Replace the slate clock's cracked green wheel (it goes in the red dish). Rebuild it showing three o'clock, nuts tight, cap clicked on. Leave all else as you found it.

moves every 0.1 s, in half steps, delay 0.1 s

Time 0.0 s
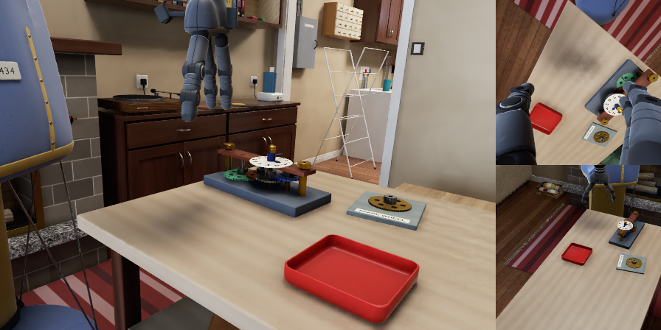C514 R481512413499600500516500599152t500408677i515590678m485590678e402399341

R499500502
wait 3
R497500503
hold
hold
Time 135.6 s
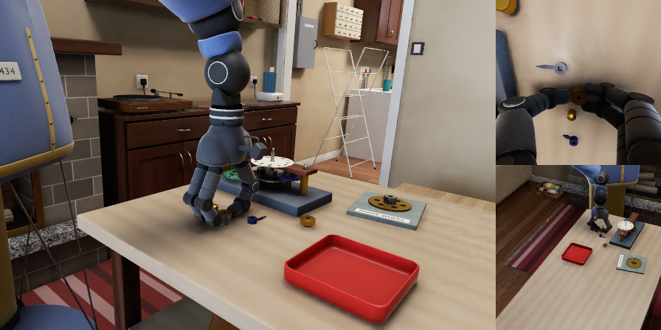C514 R490564412500600500432500427014t500479658i515516659m485515659e426423344

Ri500494498
R497502501500500500500t500503499i500497499m500498499
Rt500499500i500500499m500500501e498514487
Rt500498500i500502500m500502500
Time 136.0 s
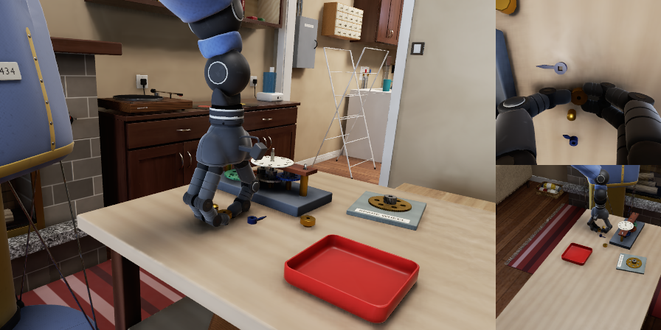C514 R490564412500600500432500427015t500478658i515516660m485515659e426423344

Rt500497500i500503500m500503500
Rt500497500i500504500m500505500
R499502504t500492500i500511500m500512500
Rt500484503i500520502m500522502
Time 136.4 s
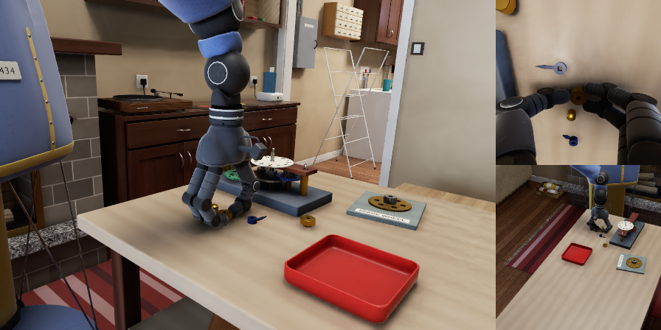C514 R490565412500600500432500427022t500475658i515519659m485519659e426425342

Rt500482504i500521502m500522502
Rt500485505i500518502m500518502
Rt500489504i500512501m500512501
Ri500507501m500507501e499512491
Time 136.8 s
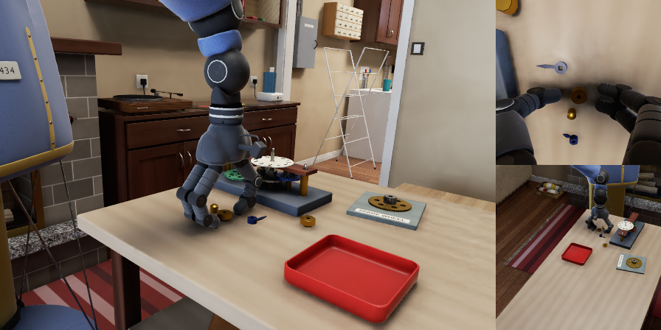C514 R490564412500600500432500427058t500460660i515540661m485541661e426424342

Rt500494503i500503501m500503501e500520487
R499502502t500496503i500499501m500499501e500520487
R499494502i500498501m500497501e498516487
R499480502t500496504i500493501m500493501e495514485
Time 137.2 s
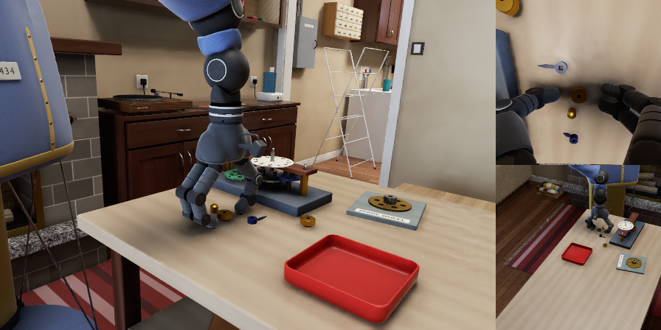C514 R490563412500600500432501427063t500458662i515544662m485544662e426427340

R499464504t500499502i500493500m500493500e489502488
R500444513t500506498e489478502
R503424527t500507497m500497500e490458518
R509420548t500506497i500498499e502454535
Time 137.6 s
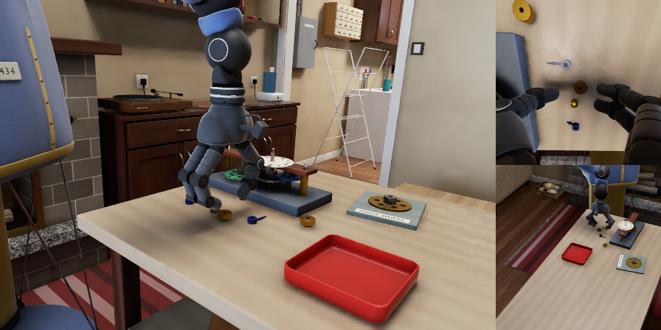C514 R491553414500600500432500427056t500458663i515537662m485537662e424427338

R514430569m500499500e519458554
R520446586497498501500i500499500
R522460595497498503500
R522472599t500501499
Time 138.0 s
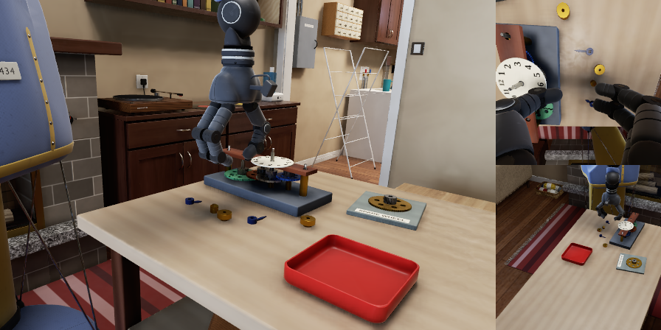C514 R495539430500600499432499426051t500462661i515536661m485536662e428418349

R521486601e546486580
R523498597499498502500e545492582
R520508592e545502577
R515518571
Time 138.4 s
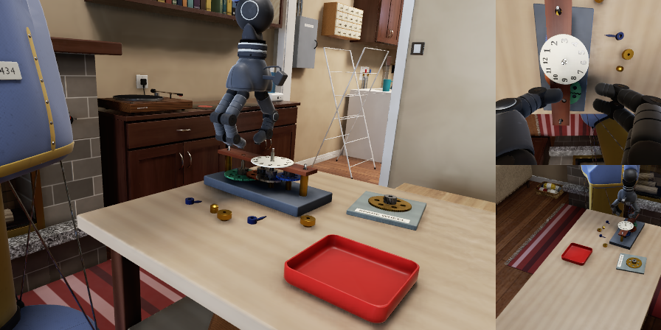C514 R500536451498600497433496426050t500463660i515536662m485536662e439414368

R509522541
R502520518
hold
hold
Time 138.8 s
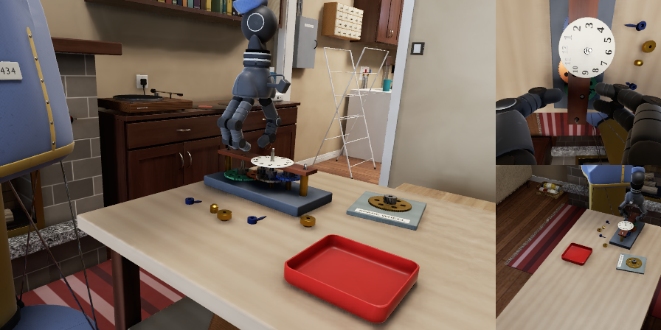C514 R502540459498600498433497426050t500463660i515535662m485536662e445417377

hold
R499502502
R502504501
R502508501
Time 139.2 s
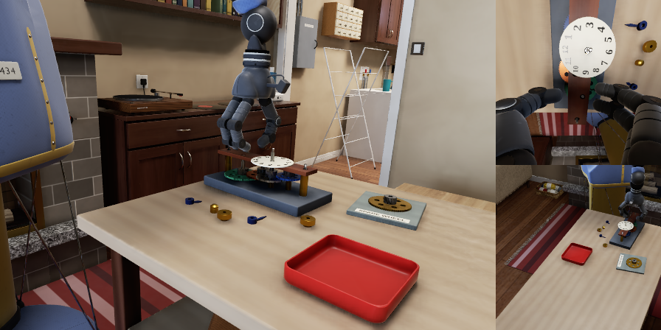C514 R502540459498600498433497426050t500463660i515535662m485536662e445417377

R500512500
R500516500
R499524502
R499530502
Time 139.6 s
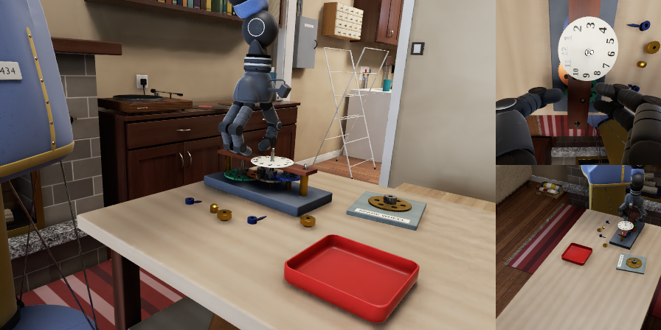C514 R503543459498600498433497426050t500463660i515535662m485536662e446419376

R499526502
R499516502
hold
R497502503
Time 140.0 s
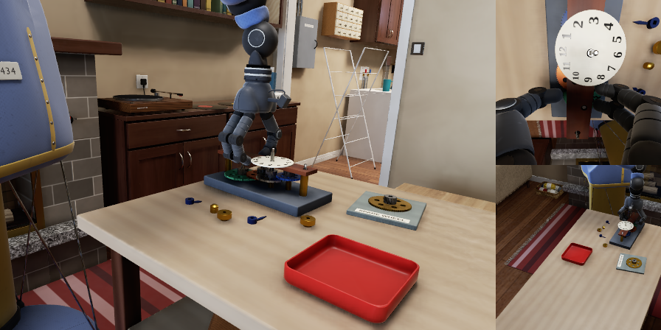C514 R503548459498600498433497426050t500463660i515535662m485536662e447422376

hold
hold
Rt500504498i500496498m500495498
Rt500505498i500495498
Rt500504499
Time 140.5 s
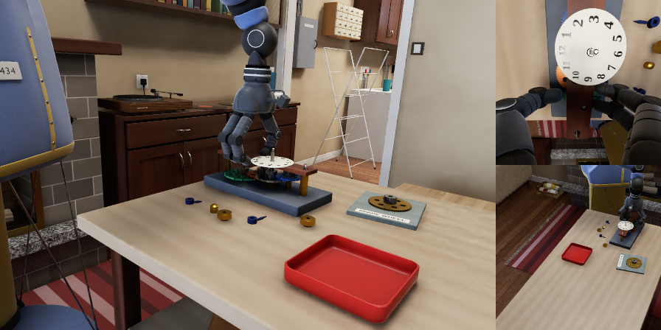C514 R503548459498600498433497426048t500464660i515535661m485535661e447422376

Ri500495500m500494500
Rt500507500i500501500m500499500
Rt500506500i500501500
Rt500499500i500499499m500499499
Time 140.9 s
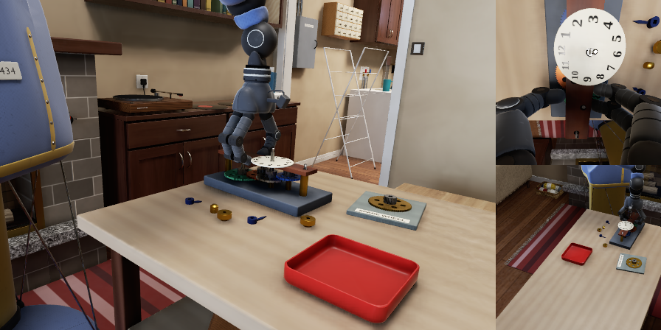C514 R503548459498600498433497426040t500469659i515531660m485531661e447422376

Rt500505497i500490497m500490497
Rt500514493i500483494m500483494
Rt500521489i500480492m500480491
Rt500520490
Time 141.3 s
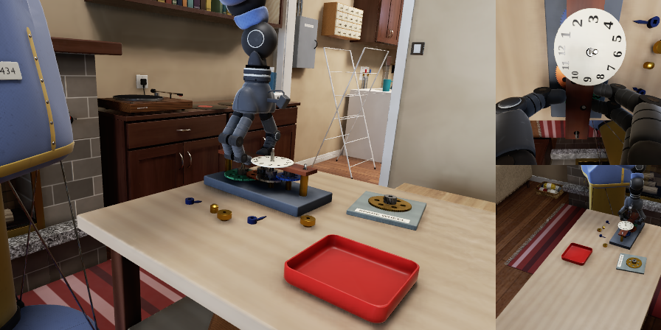C514 R503548459498600498433497426037t500471658i515530660m485530660e447422376

R501496504t500520490m500481492
R499492502
R499488502
R499484504
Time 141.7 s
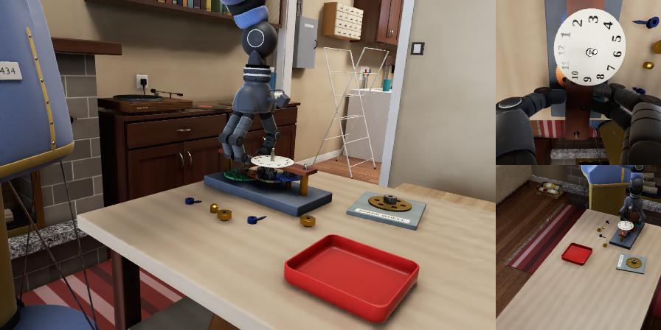C514 R503547459498600498433497426035t500471658i515529660m485529660e447422376

R499478504
R499474502
R499470502
R497468501
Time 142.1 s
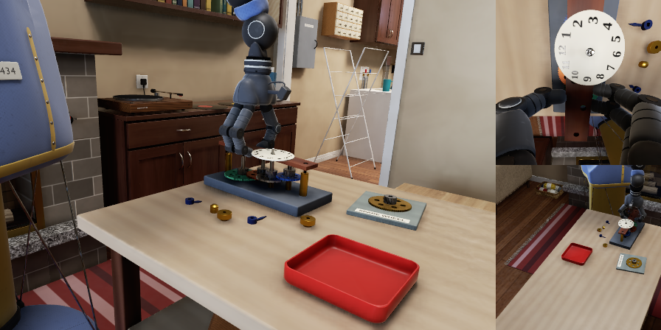C514 R503543459498600498433497426035t500471658i515529660m485529660e446419376

R497472501e488476509
R499476502e490478509
R499486502498498499500e496490505
R497496501e499498502
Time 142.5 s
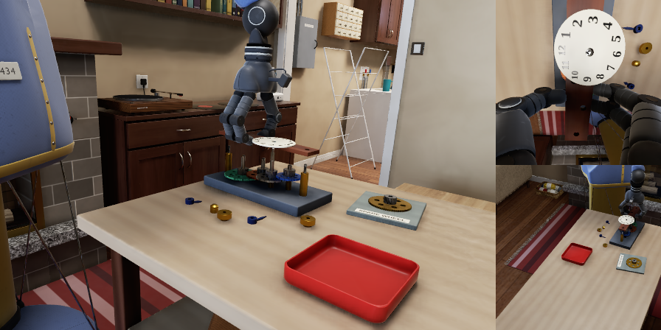C514 R503536459498600498433497426035t500471658i515529660m485529660e443415377

Re499500502
hold
hold
R499494504
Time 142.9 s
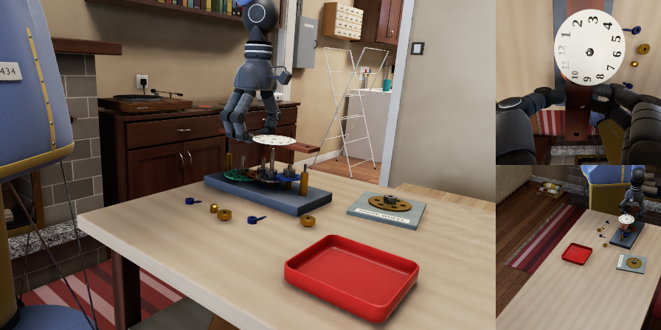C514 R503536459498600497433497425035t500471658i515529660m485529660e443415377

R504488508
R512492519
R524502534500502500500
R539516552498502499500
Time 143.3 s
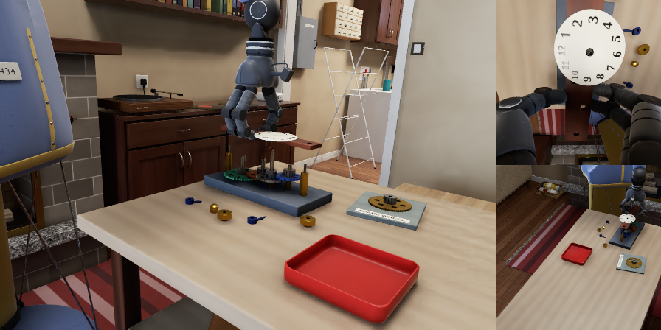C514 R504534460498600497433497425035t500471658i515529660m485529660e444414379

R550528562
R554540568499502497500e540526578
R554548568
R551556565499502496500
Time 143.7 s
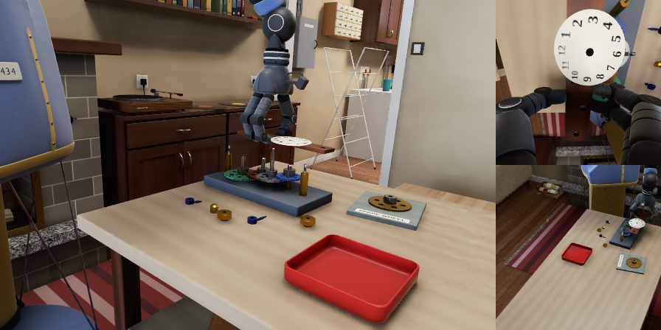C514 R515540473498600497432496426035t500471658i515529660m485529660e452419394

R547564559
R538568549499502496500
R529570538
R515558522
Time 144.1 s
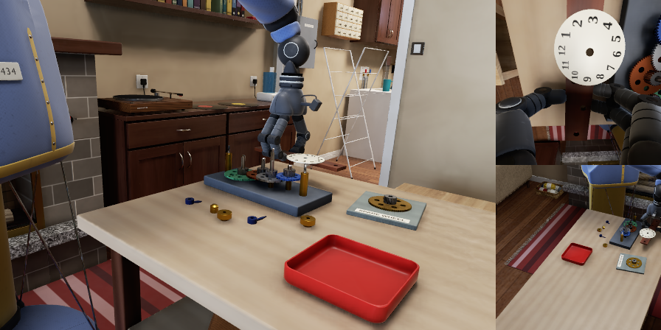C514 R526554486499600496431496427035t500471658i515529660m485529660e461430409

R506540508
R499526502
R497516501
R499508502
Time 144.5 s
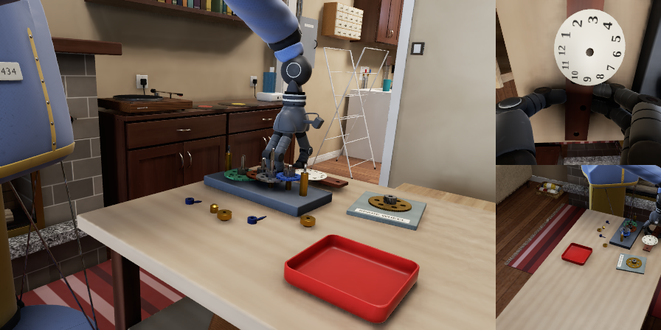C514 R528563488499600496431497427035t500471658i515529660m485529660e464437412

hold
hold
R497500501
Rt500515493i500486494m500486495
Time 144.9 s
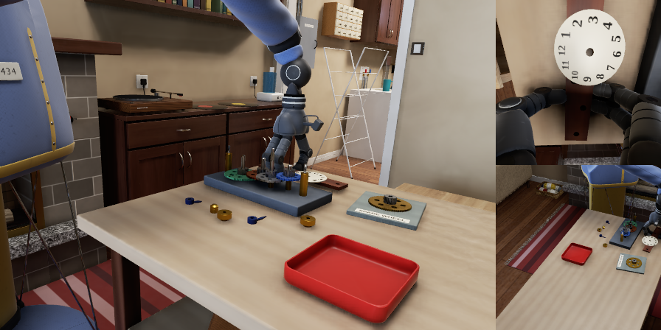C514 R528564489500600496431497427035t500471658i515529660m485529660e464437412

Rt500505498i500495499m500495499
Rt500499500i500501500m500501500
Rt500498500i500502500m500502500
Rt500498500i500503500m500503500
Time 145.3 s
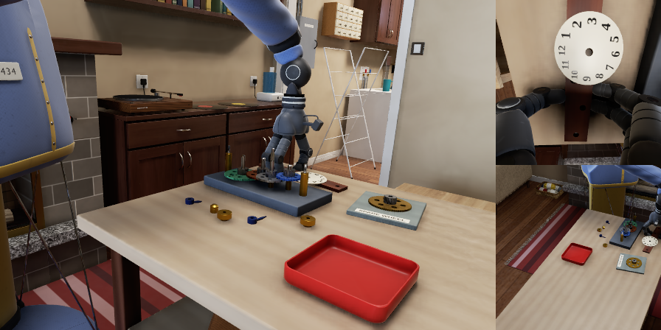C514 R528564488500600496431497427039t500469658i515531661m485530660e464437412

Rt500497500i500504500m500504500
Rt500495502i500504501m500505502
hold
Rm500504502
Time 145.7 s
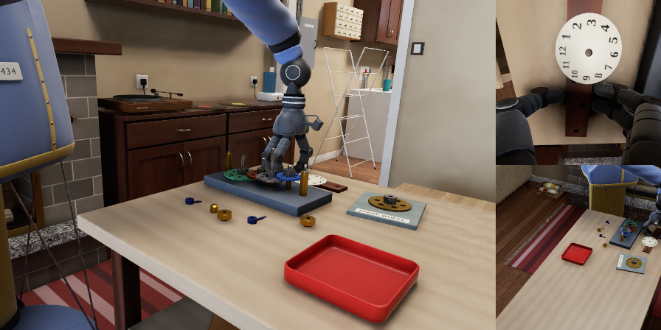C514 R528564488500600496431497427046t500466659i515535661m485534661e464437412

Rt500497501
Rt500497501
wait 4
R499496502
R497488501t500497501
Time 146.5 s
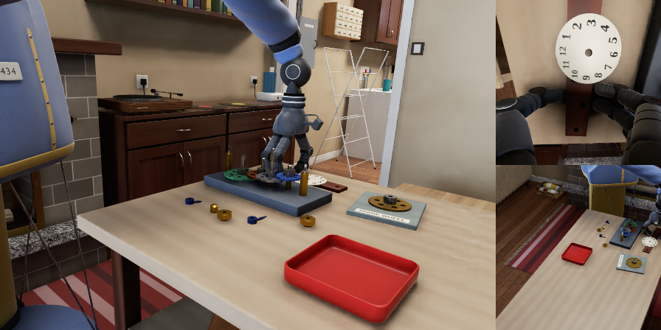C514 R528564488500600496431497427050t500463660i515535661m485536661e464437412

R499476497t500499500m500500501
R497462490t500501500m500499500e489470500
R495448473499500502500
R493438455m500499499
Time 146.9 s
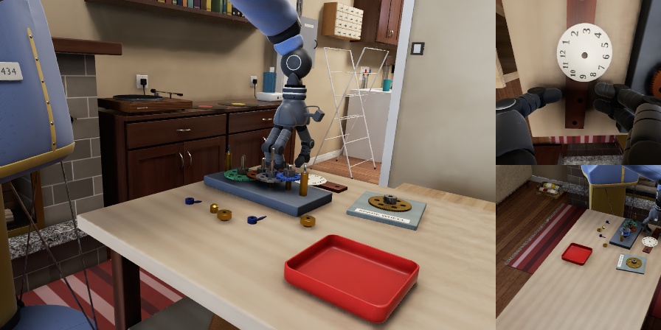C514 R528557487500600496431497427052t500462660i515535661m485537662e462433411

R494436439499498502500
R491442429
R491448423499500504500
R491452418
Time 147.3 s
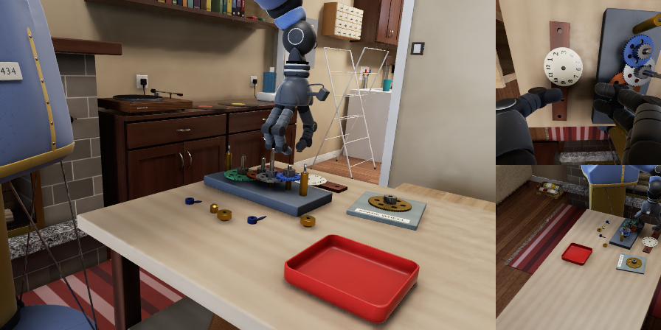C514 R527545474499600496432497427050t500463660i515535661m485536662e456424401

R490458416497498503500
R490466416497498503500e469470455
R492482421499498504500e474478459
R491500429
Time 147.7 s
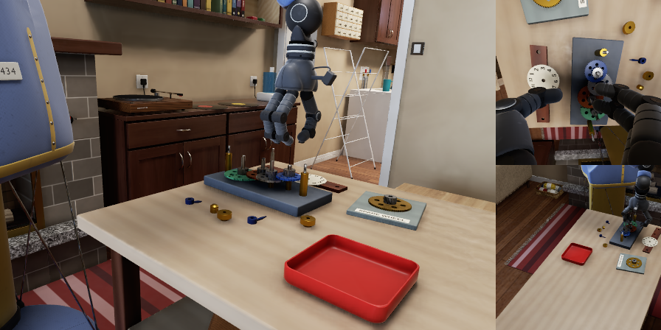C514 R525535453497600495433495426050t500463660i515535661m485536661e449417388

R494520451
R497534471497500501500
R498538489
R498532499
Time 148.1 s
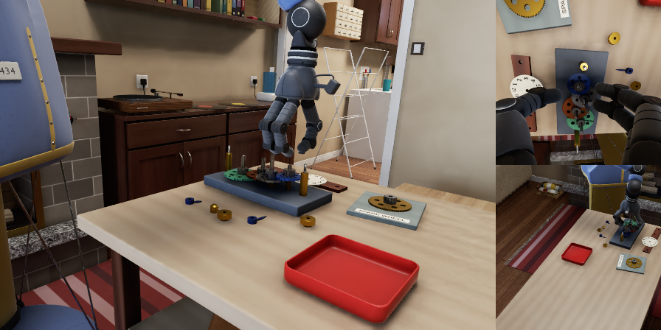C514 R524540443495600495433493426050t500463660i515535661m485536662e447418380

R497518503
hold
hold
R499500502
hold
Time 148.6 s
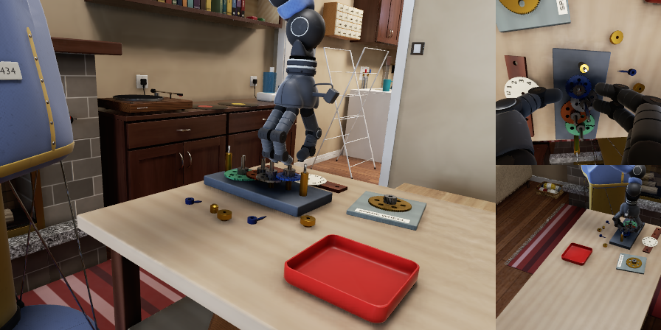C514 R523543442496600495433493426050t500463660i515535661m485536662e448420380

hold
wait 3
R499510504t500509499i500492499m500491499
R499522504t500503499i500498499m500498499
R499528502t500508497i500493498m500493498
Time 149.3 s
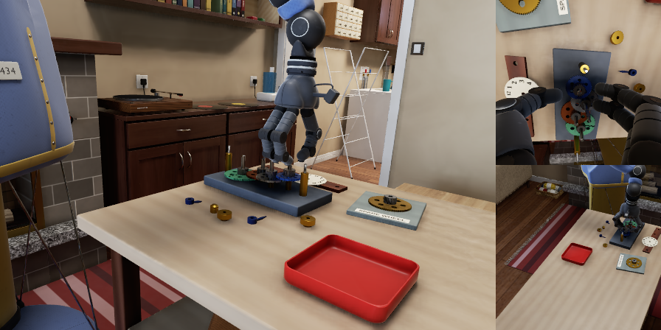C514 R524544443496600495433493426047t500465660i515534661m485534661e448420380

R497528501t500503499i500496499m500497499
R497524501t500506500i500495500m500495500
R497516501t500501500i500499500m500498500
Rt500508496i500494497m500493497
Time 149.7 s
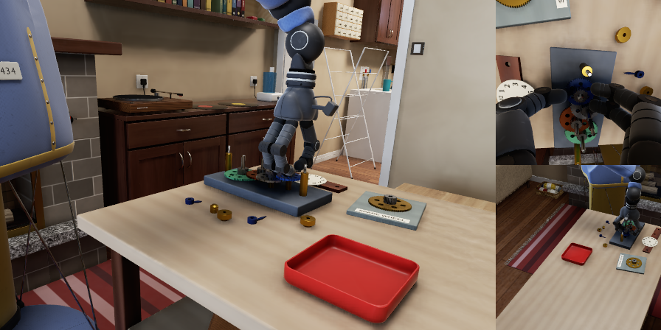C514 R524550443495600495433493426034t500471659i515528660m485528660e450424380

Rt500501500i500497500m500497500
R499500502t500503499i500496499m500496499
Rt500508496i500491497m500491497
Rt500499501i500500501m500500501
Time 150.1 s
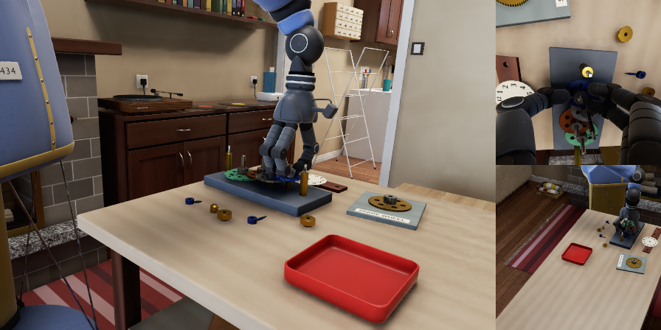C514 R524550443496600495433493426026t500475657i515524659m485524659e450424380

Rt500499502i500500502m500499502
Rt500500503i500498502m500503502
Rt500503501i500496501
Rt500505500i500496500
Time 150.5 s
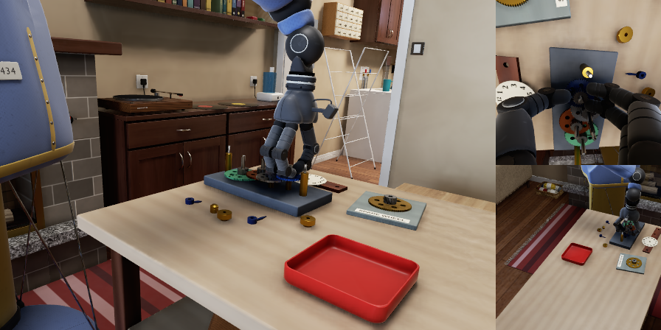C514 R524550443496600495433493426021t500477658i515521660m485521660e450424380

Rt500504500i500495500
Rt500504500i500495500
Rt500498500i500495500
Ri500495500
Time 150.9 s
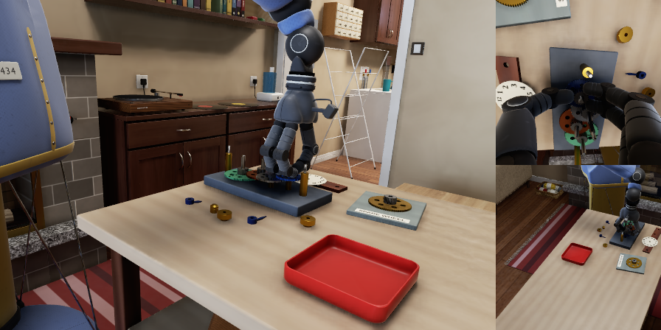C514 R524550443496600495433493426014t500482658i515515660m485522660e450424380

Ri500495500
Ri500495500
Ri500494499
Rt500504499i500497498m500497499
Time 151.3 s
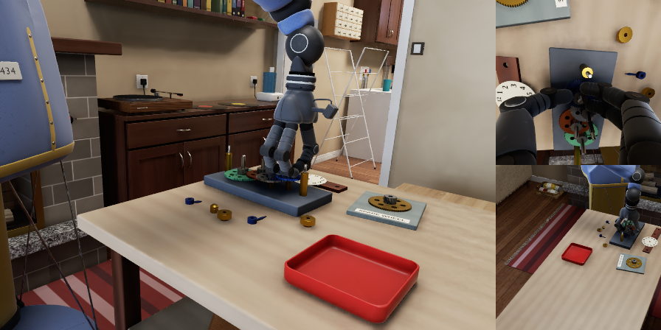C514 R524550442496600495433493426015t500480658i515512661m485522660e450424379

Rt500507497i500496496m500495498
Rt500509496i500494496m500493497
Rm500494498
Rm500494498
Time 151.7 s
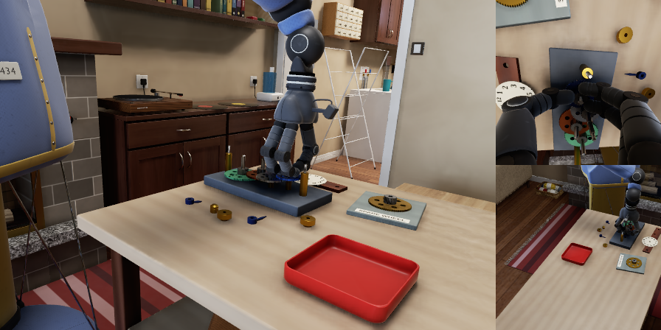C514 R524550442495600495433493426009t500483657i515509659m485520659e450425379

R497492503t500507497i500495498
R497482503m500493498
R497468503i500494498
R497458503t500508496
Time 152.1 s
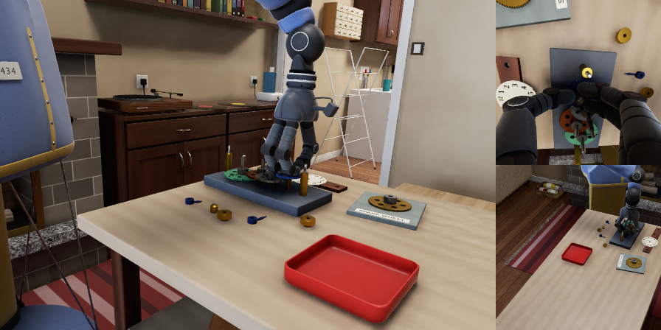C514 R524549442495600495433493426008t500484658i515508659m485520659e450424379

R496452501
R493454491t500507496i500496498e482470498
R488472468t500506497i500498499m500494497e478478479
R482490443500502500500e474490459
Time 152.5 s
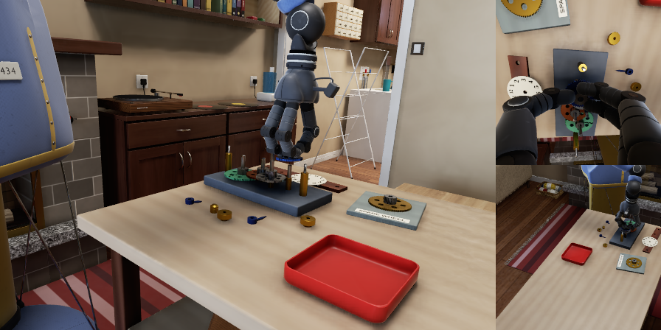C514 R523539442496600495433493426007t500484658i515506659m485520660e446418379

R476510424t500507497i500497499m500493497e471500443
R472526412t500508496m500492497
R470536411i500496498m500492496
R469542413499502502500t500509495i500495498m500491496
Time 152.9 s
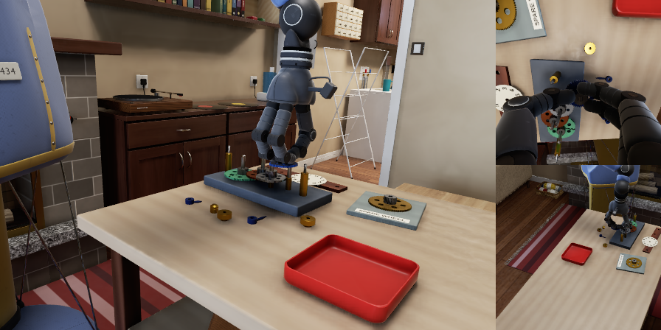C514 R518541425496600495433494426007t500484658i515507660m485520660e439418366

R471548415
R471552420e473522444
R475552427e479540440
R479550440e484558437
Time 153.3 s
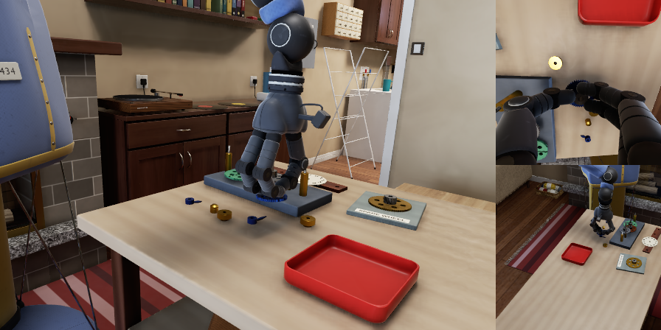C514 R512551406495600495432493427006t500484658i515506660m485520660e433423352

R485546459
R492536480
R497524497
R497516501
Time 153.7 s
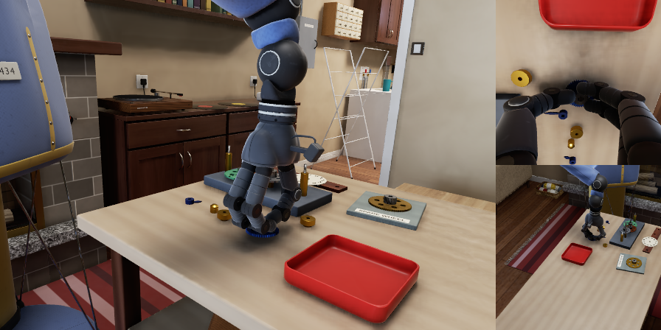C514 R509561396495600495432493427006t500484658i515506660m485520660e431432342

R499508502
hold
hold
Rt500506497i500497499m500492497
Rt500502499i500499500m500497499
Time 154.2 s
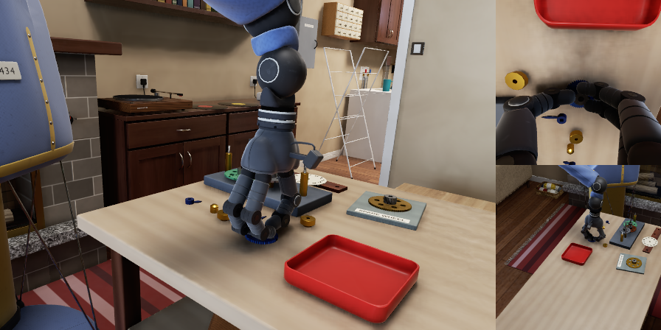C514 R509563396495600495432493427007t500484658i515506660m485520660e431434342

Rt500499500i500501500m500501500
Rt500498500i500502500m500502500
Rt500497500i500504500m500504500
Rt500495500i500505500m500504500
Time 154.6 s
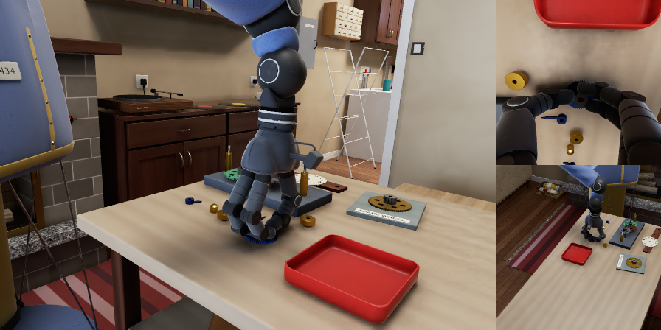C514 R509563396495600495432493427009t500483658i515508660m485522660e431434342

Rt500489502i500519500m500509500
Rt500488502i500515500m500505500
Rt500489502m500501500
Ri500503500m500496500
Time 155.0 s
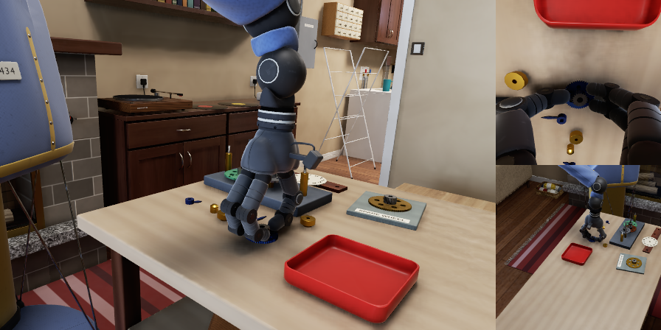C514 R508563396495600495432493427027t500475658i515521660m485529660e431434342

hold
hold
R497500501t500498502
R497494501t500499502
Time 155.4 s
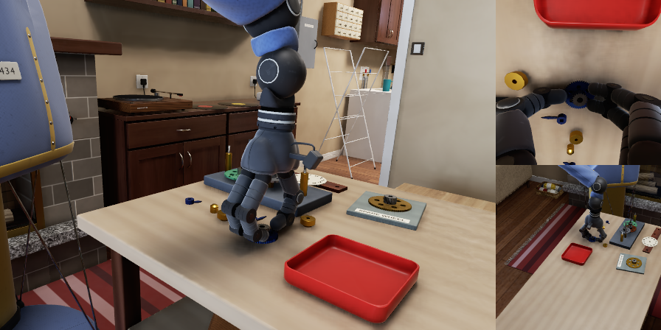C514 R508563396495600495432493427032t500470658i515524660m485525660e431434342

R499486504t500500502
R500476511t500503500
R501466522t500504499
R502456541t500504499
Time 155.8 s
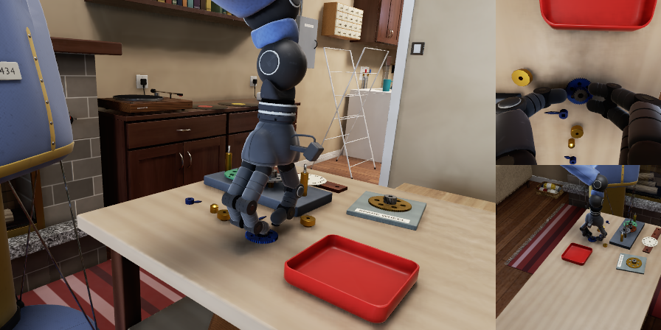C514 R509559397495600495432493427031t500471660i515524660m485525660e431432342

R505450563
R507446577e517466547
R507446583e519464554
R508446586e521468554
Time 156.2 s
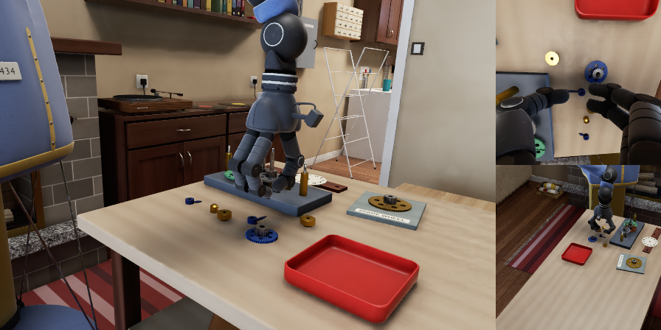C514 R510548411495600495432493427028t500474659i515524660m485525660e433426350

R508452586500498500500e522472557
R509454588
R508456590
R507464587
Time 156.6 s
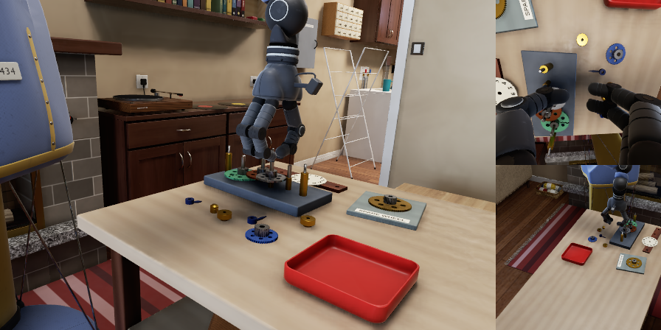C514 R513537430495600495433493427028t500474659i515524660m485525660e438419362

R506476579500498500500
R503494556
R501514532
R502538513e513516507
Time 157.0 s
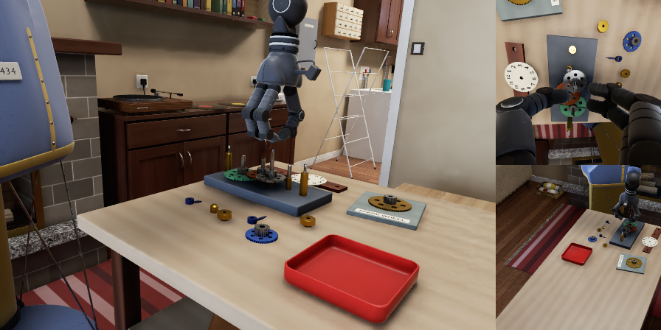C514 R514533445495600494433492426028t500474659i515524660m485525660e443417374

R501554504
R497550501
R497538501
R497520501
